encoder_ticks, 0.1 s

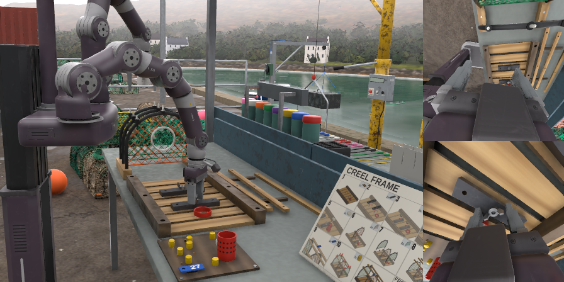R joints -32 65 32 61 1 23 -116, 426 45 48, -1 0 -100, 54 84 0, 54. L joints 52 0 8 126 0 47 36, 232 406 418, 0 0 -100, 100 -4 0, 94. Torso joints 828. Base. Camera 259 -1454 591, 14 97 -21, 99 -14 2
1681,2782,2408,2743,2061,2310,725,54,2637,2044,2136,3481,2048,2578,2456,94,828,0,0,2048

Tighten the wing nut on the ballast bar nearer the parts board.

1680,2779,2412,2743,2064,2308,404,54,2637,2044,2136,3481,2048,2578,2456,94,828,0,0,2048
